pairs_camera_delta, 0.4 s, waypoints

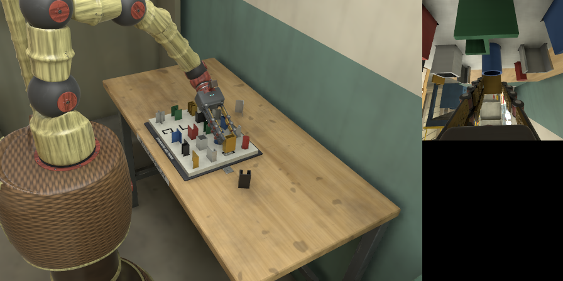R 54 -19 1318, 40 87 -29, 87 -27 41, 39. Base. Camera 876, 4 -79 -61

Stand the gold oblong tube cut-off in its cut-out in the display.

position x=+0 y=+2 z=+1 rotation rx=+0.5 ry=+0.1 rz=+0.0 grip=-39 | base forward=+0 left=+0 turn_left=+0.0
